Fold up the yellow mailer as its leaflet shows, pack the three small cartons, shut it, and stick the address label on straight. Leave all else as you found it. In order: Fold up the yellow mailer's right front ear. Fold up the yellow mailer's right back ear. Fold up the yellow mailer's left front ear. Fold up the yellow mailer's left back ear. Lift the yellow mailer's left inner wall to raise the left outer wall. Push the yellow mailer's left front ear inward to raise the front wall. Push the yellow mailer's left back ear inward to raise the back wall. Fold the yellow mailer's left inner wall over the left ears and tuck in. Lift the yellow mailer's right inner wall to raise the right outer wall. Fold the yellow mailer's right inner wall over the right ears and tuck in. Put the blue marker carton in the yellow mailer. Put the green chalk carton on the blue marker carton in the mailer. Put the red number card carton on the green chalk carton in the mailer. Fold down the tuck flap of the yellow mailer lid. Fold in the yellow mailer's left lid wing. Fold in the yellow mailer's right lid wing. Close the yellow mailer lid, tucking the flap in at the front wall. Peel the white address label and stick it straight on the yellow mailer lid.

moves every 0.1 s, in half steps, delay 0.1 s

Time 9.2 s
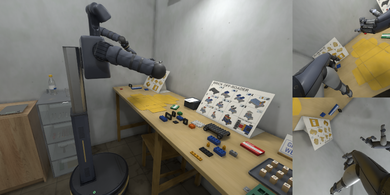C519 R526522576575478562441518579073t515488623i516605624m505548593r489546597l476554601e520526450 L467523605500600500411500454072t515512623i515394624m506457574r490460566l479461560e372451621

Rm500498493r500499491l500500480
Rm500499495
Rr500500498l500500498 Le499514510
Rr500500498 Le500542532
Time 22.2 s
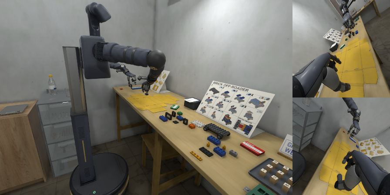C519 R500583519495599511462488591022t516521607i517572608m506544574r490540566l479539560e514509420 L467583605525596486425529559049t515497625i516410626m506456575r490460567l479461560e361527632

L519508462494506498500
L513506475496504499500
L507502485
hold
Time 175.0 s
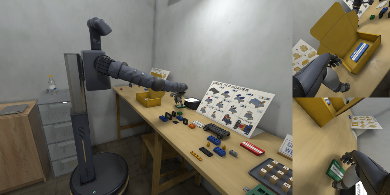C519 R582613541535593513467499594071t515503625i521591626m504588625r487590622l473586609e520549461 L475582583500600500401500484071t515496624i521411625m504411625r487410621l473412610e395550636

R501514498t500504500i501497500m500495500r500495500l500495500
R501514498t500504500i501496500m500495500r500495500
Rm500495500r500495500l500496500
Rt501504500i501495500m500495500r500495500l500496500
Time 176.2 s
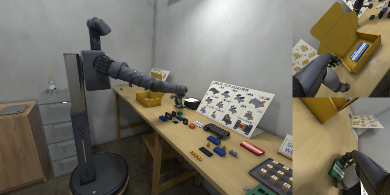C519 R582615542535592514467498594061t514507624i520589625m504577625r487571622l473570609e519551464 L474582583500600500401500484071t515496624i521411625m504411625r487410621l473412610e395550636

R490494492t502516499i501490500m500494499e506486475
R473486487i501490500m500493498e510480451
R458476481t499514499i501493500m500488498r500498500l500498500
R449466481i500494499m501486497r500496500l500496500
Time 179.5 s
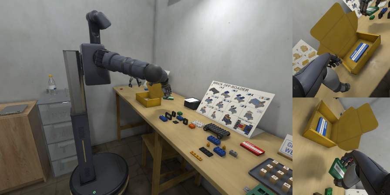C519 R545586512537593499505500600051t514511624i521579625m504577626r487571622l473573609e510524413 L475582583500600500401500484071t515496624i521411625m504411625r487410621l473412610e392544635

R433498535499546502500
R445502583499546502500
R449504607498546499500e561554650
R450504616498546499500e551552674
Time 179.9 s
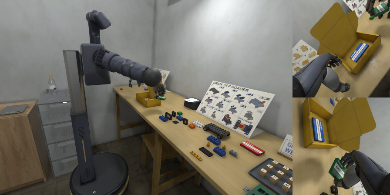C519 R530585515534593486539499592051t514511624i521579625m504577626r487571622l473573609e512531419 L475582583500600500401500484071t515496624i521411625m504411625r487410621l473412610e392544635

R448502616500546500500e531546682
R447502613500544500500e512532683
R448502611500544500500e490524678
R450504612500544500500e468526671
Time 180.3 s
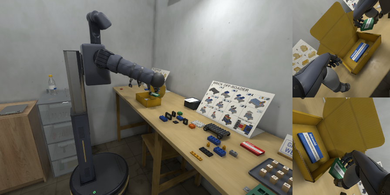C519 R519586539528593476567499574051t514511624i521579625m504577626r487571622l473573609e519541457 L475582583500600500401500484071t515496624i521411625m504411625r487410621l473412610e392544635

R450506610500542500500e451524659
R459522590500532500500e448522622
R472544564500520500500e454522579
R484566541500510500500e464528545
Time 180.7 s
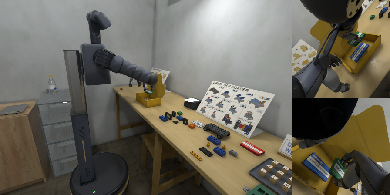C519 R509588561519593468586500551051t514511624i521579625m504577626r487571622l473573609e511546489 L475582583500600500401500484071t515496624i521411625m504411625r487410621l473412610e392544635

R492568525e473528523
R496544511
R499516504
hold
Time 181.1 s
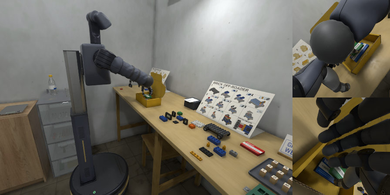C519 R507601567517593467588500547051t514511624i521579625m504577626r487571622l473573609e504551496 L475582583500600500401500484071t515496624i521411625m504411625r487410621l473412610e392544635

hold
R501498498
hold
hold
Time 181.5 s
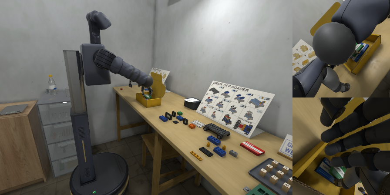C519 R506601567518593467588500547051t514511624i521579625m504577626r487571622l473573609e504551496 L475582583500600500401500484071t515496624i521411625m504411625r487410621l473412610e392544635

R501496498
hold
hold
hold
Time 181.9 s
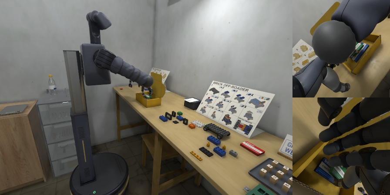C519 R507601567518593467588500547051t514511624i521579625m504577626r487571622l473573609e505551495 L475582583500600500401500484071t515496624i521411625m504411625r487410621l473412610e392544635

L495494521
R500500500 L490490543
L486488554
L483488556
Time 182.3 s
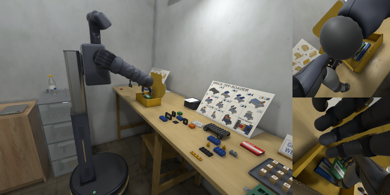C519 R507601567518593467588500547051t514511624i521579625m504577626r487571622l473573609e505551495 L474581588500600500401500484071t515496624i521411625m504411625r487410621l473412610e388541636

R500508500 L481488563
R500520500 L474490569
R499534502 L471488575
R499542504 L472488571
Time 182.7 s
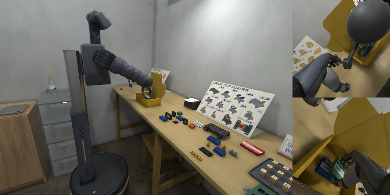C519 R507603567517593467588500547051t514511624i521579625m504577626r487571622l473573609e504552495 L470579601500600500401500484071t515496624i521411625m504411625r487410621l473412610e375531638

R497542503 L483492545
R499534502500500500500
R500520500
R501510498
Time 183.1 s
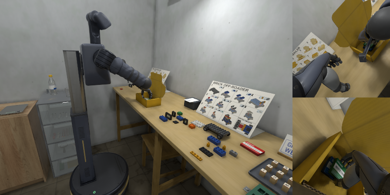C519 R507611568518593467588500547051t514511624i521578625m504576626r487571622l473573609e502555496 L466577611500600500401500484071t515496624i521411625m504411625r487410621l473412610e367524637

hold
hold
R502500501500500500500
hold
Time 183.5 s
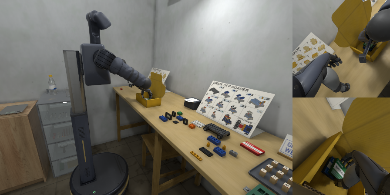C519 R507611568519593467588499547051t514511624i521578625m504576626r487571621l473573609e501555496 L466577611500600500401500484071t515496624i521411625m504411625r487410621l473412610e367524637

hold
hold
hold
R500500500500500500500
hold
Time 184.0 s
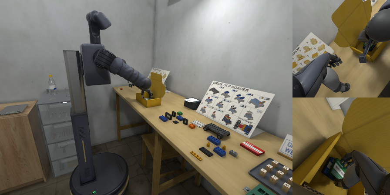C519 R507611568519593467588498547051t514511624i521578625m504576626r487571622l473573609e501555496 L466577611500600500401500484071t515496624i521411625m504411625r487410621l473412610e367524637

L500500500
hold
Rt498512499i500499500m500490497 Lt500503500i500496500m500496500r500496500l499493498
Rt499504500m500497499 Lt500507500i500493500m500493500r500493500l500493498
Rt500499500i500501500m500501500r500501500l500501500 Lt500506500l499493497
Rt500498500i500502500m500502500r500503500l500503500 Ll499495498
Rt500497500i500504500m500503500r500504500l500504500
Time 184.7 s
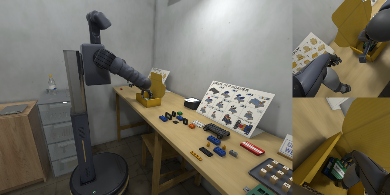C519 R507611568519593467588499547053t514510624i521579625m504577626r487571622l473573609e501555496 L466577611500600500401500484082t515502624i521404625m504405625r487404621l473406607e367524637

Rt500496500i500505500m500504500r500505500l500505500
Rt501490500i500512501m500514500r500515500l500515499
Rt501492500m500513500r500516500l500515499
Rt501495500i500507500r500515500
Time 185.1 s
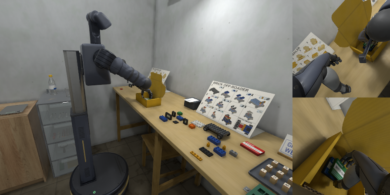C519 R507611568519593467588499547065t514504624i521586625m504584626r487579622l472582610e501555496 L466577611500600500401500484084t515503624i521404625m504404625r487403621l472403606e367524637

hold
Ri500501500l500503499
Rt500501500
R500496500
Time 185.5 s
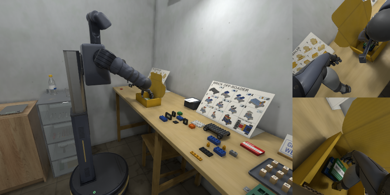C519 R507611568519593467588499547079t515499624i521593625m504593626r487594622l472594608e501555496 L466577611500600500401500484084t515503624i521404625m504404625r487403621l472403606e367524637

R501480498499500502500
R501458492501500504500 L501500498500498500500
R501436479506498506500 L500502487500488500500
R505424461514492509500 L498502474500476500500
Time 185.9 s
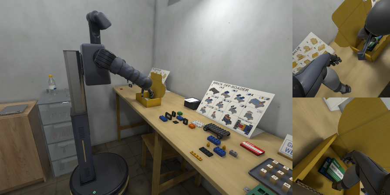C519 R507605567517593468588500547078t515500624i521593626m504593626r487594622l472595607e503554495 L466577611500600500402500482084t515503624i521404625m504404625r487403621l472403606e367524637

R509430431518488510500e553480406 L498502461500464500500
R512444403519486513500e553482374 L500502456500456500500
R512458384516484514500 L500504451500452500500
R513466374514482513500 L500504451500450500500
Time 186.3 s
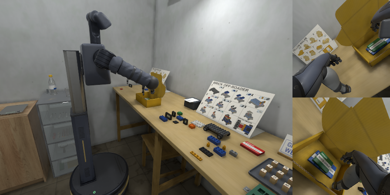C519 R508591552512598482583500555078t515500624i521593626m504593626r487594622l472595607e513550477 L465578603500600499410500456084t515503624i521404625m504404625r487403621l472403606e374531637

R512472371514482513500 L499504453500450500500
R509474374514482513500e492462318 L498504455501452503500
R507478397511486510500 L498502461501460503500
R507482422508490507500 L499500470500470500500e568528481
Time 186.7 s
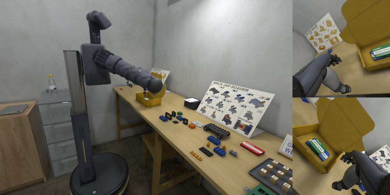C519 R510585526505600494575500566078t515500624i521593626m504593626r487594622l472595607e515545439 L465579593500600499432500427084t515503624i521404625m504404625r487403621l472403606e392545634

R505486434506490506500 L500502475500476500500e566486499
R505486442506492506500 L498504480499478502500e570442513
R504492463504496506500 L499502489501486503500e548444514
Le520474505
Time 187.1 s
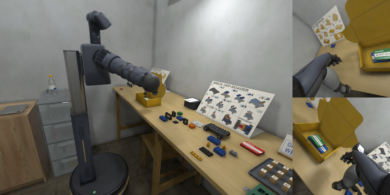C519 R511582512501600500571500570078t515500624i521593626m504593626r487594622l472595607e509537417 L465579588501600500446500416084t515503624i521404625m504404625r487403621l472403606e406544633

hold
L499500504498500499500
hold
hold
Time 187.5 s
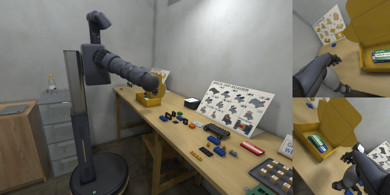C519 R511582512500600500571500571078t515500624i521593626m504593626r487594622l472595607e507536414 L465579588500600500447500415084t515503624i521404625m504404625r487403621l472403606e409540634

hold
L501500498
L501500498
R500502500 L498500499
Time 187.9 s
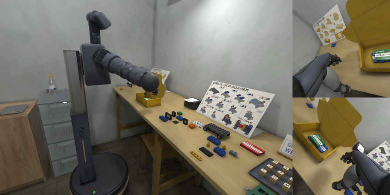C519 R511582512500600500571500571078t515500624i521593626m504593626r487594622l472595607e508536414 L465579588500600500447500415084t515503624i521404625m504404625r487403621l472403606e408540634

R500502500
hold
hold
B500500498
B500500492
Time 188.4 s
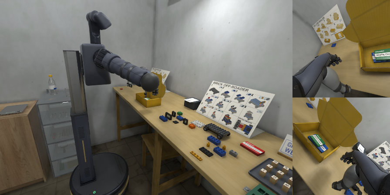C519 R511582512500600500571500571078t515500624i521593626m504593626r487594622l472595607e507536414 L465579588500600500447500415084t515503624i521404625m504404625r487403621l472403606e408540634

B499500483
B498500473
L501498496 B498500465
R499500496 B498500457
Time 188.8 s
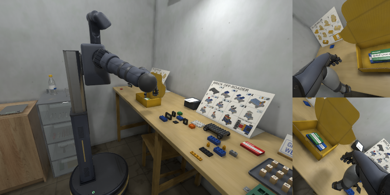C519 R511582507500600500574500567078t515500624i521593626m504593626r487594622l472595607e503536409 L468579585500600499443500418084t515503624i521404625m504404625r487403621l472403606e414540633

B498500450
B497500443
L501500498 B497500437
B497500431
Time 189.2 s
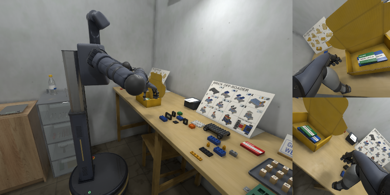C519 R510582490500600500583500556078t515500624i521593626m504593626r487594622l472595607e488536395 L479579573500600499432500427084t515503624i521404625m504404625r487403621l472403606e433541629

R499498497 B497500426
B496500422
B496500420
R498500499 B496500418
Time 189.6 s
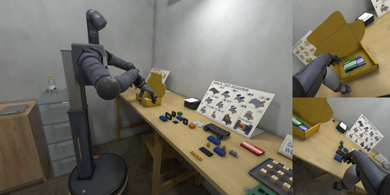C519 R504582466500600500593500537078t515500624i521593626m504593626r487594622l472595607e461535378 L492579554500600499417500444084t515503624i521404625m504404625r487403621l472403606e459541619

B496500417
L500500500 B496500416
B496500418
B496500420
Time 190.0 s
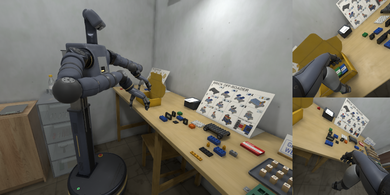C519 R490582441500600500599500513078t515500624i521593626m504593626r487594622l472595607e427535366 L500579529500600499406500466084t515503624i521404625m504404625r487403621l472403606e484541600

B496500423
B496500426
B496500432
B497500438
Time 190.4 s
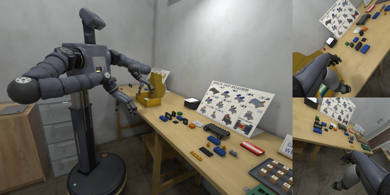C519 R472582421500600500599500489078t515500624i521593626m504593626r487594622l472595607e394535362 L503579504500600500401500488084t515503624i521404625m504404625r487403621l472403606e503541577

R501500503 B497500444
B498500451
B498500459
B498500467
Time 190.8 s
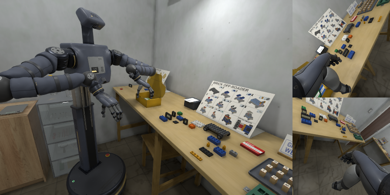C519 R457582409500600500596500473078t515500624i521593626m504593626r487594622l472595607e370536365 L501579486500600500400500505084t515503624i521404625m504404625r487403621l472403606e514541558

L501500503 B498500476
B499500485
R504498501 L501500504 B500500493
R504500501 L501500503 B505500494
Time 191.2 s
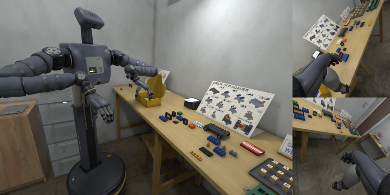C519 R449582405500600500594500465078t515500624i521593626m504593626r487594622l472595607e359536368 L499579479500600500401500513084t515503624i521404625m504404625r487403621l472403606e517541549

B515500487
B527499477
R503504492 B538499467
L504504489 B548498459
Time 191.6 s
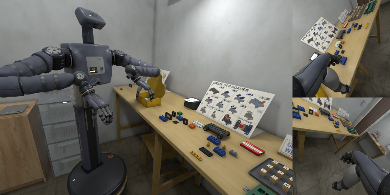C519 R449581400500600500592500461078t515500624i521593626m504593626r487594622l472595607e358536365 L502578472500600499402500517084t515503624i521404625m504404625r487403621l472403606e524541540

L503502492 B556498452
B561497447
B564497443
B566496441
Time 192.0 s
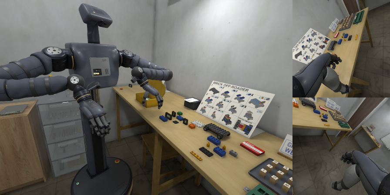C519 R452582377500600500586500449078t515500624i521593626m504593626r487594622l472595607e356536356 L514579440500600499405500531084t515503624i521404625m504404625r487403621l472403606e545541506

B566497442
B563497445
B558497449
B551497454
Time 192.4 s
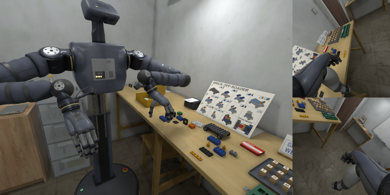C519 R450582349500600500576500435078t515500624i521593626m504593626r487594622l472595607e352536345 L522579400499600500412500547084t515503624i521404625m504404625r487403621l472403606e564541460

B542498463
B531499473
B520499483
R500496506 L499498508 B509499492
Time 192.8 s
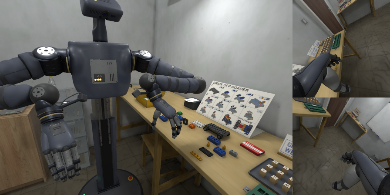C519 R446582330500600501567501426078t515500624i521593626m504593626r487594622l472595607e348536339 L523579373499600500418499557084t515503624i521404625m504404625r487403621l472403606e572541428

hold
hold
hold
hold
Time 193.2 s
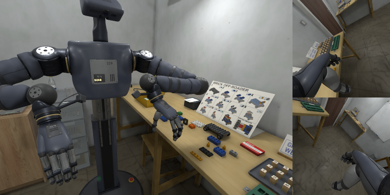C519 R445582329500600500567500425078t515500624i521593626m504593626r487594622l472595607e348536338 L524579371500600500418500558084t515503624i521404625m504404625r487403621l472403606e573541424

hold
hold
hold
hold
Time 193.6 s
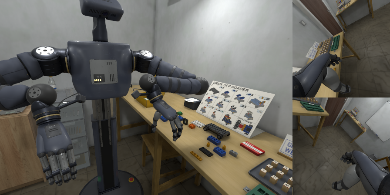C519 R445582328500600500566500425078t515500624i521593626m504593626r487594622l472595607e348536338 L523579370500600500419500558084t515503624i521404625m504404625r487403621l472403606e573541424

hold
L547506510500488500500e523466544 B500500500
L596512522500476500500e537448591
L618514531500472500500e532450610
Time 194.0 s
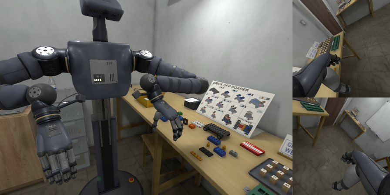C519 R445582328500600500566500425078t515500624i521593626m504593626r487594622l472595607e348536338 L527579371500600500417500556084t515503624i521404625m504404625r487403621l472403606e575538427

L616514533500472500500e520458602
L615512528500472500500
L614512526500472500500
L612514525500472500500
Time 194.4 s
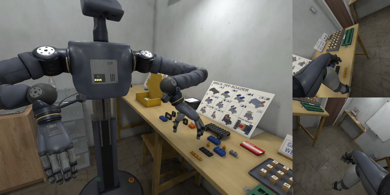C519 R445582329500600500566500425078t515500624i521593626m504593626r487594622l472595607e348536338 L552582377499600500407499537084t515503624i521404625m504404625r487403621l472403606e580528449

L613514528501470498500
L615514528501472498500
L615514528500472500500
L613514528500472500500
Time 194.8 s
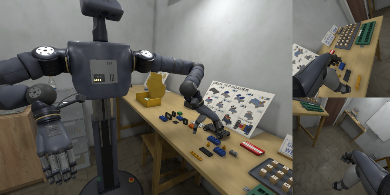C519 R445582329500600500566500425078t515500624i521593626m504593626r487594622l472595607e348536338 L576586383499600500401499517084t515503624i521404625m504404625r487403621l472403606e579523462

L613514528499472497500
L613512528499472497500
L613512528501472498500
L613514528501472498500
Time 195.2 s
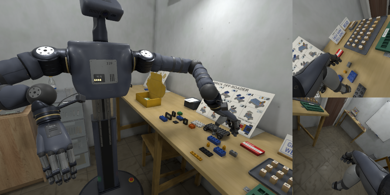C519 R445582329500600500566500425078t515500624i521593626m504593626r487594622l472595607e348536338 L601589389500600500400499496084t515503624i521404625m504404625r487403621l472403606e578520467

L614514526500472500500
L614514526500472500500
L611514527501472498500
L611514527501472498500
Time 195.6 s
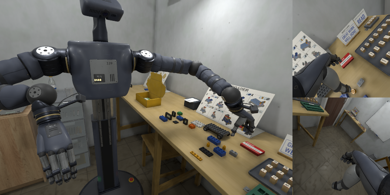C519 R445582329500600500566500425078t515500624i521593626m504593626r487594622l472595607e348536338 L626592395499600500403499475084t515503624i521404625m504404625r487403621l472403606e579522464

L604512524501474498500e507516449
L565508514501484498500e505508461
L522500503e500506487
Le501502498
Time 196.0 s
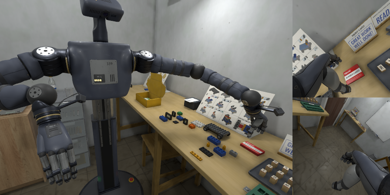C519 R445582329500600500566500425078t515500624i521593626m504593626r487594622l472595607e348536338 L646594400499600500409499458084t515503624i521404625m504404625r487403621l472403606e580525455

hold
hold
L503522497t500495500i500504500m500505500r500505500l500503501
L506544496t500494500i500505500r500506500l500504502
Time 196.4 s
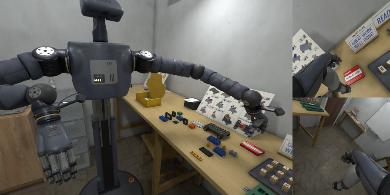C519 R445582329500600500566500425078t515500624i521593626m504593626r487594622l472595607e348536338 L646594400500600500409500458084t515503624i521404625m504404625r487403621l472403606e580526455

L504554495500502500500t500494500i500505500m500505500r500506500l500503501
L504552495t500494500i500505500m500505500r500506500l501506502
L503550497t500494500i500505500m500505500r500506500l501509502
L503550497t500494500i500505500m500505500r500506500l500508501
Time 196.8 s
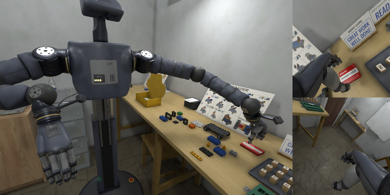C519 R445582329500600500566500425078t515500624i521593626m504593626r487594622l472595607e348536338 L647604399500600500409500459071t515496624i521410625m504410625r487410621l472408608e579530452

L503548499t500495500i500505500m500505500r500505500l500506500
L500542500t500495500i500505500m500505500r500505500l500504500
L500526500t500495500i501505500m500505500r500505500l500505500
L499508502t500496500i501505500m500505500r500505500l500505500
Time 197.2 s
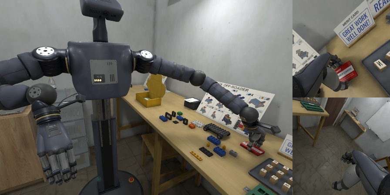C519 R445582329500600500566500425078t515500624i521593626m504593626r487594622l472595607e348536338 L648615399500600500409500459058t515489624i520416625m504416625r487417621l473417609e578535447

Lt500501500i500505500m500505500r500499500l500504500
Lt500497500i500501500m501500500r501500500l500501500
Lt500490500i500503500m501500500r500501500l500499500
Lt500483499i500505500m500501500r500502500
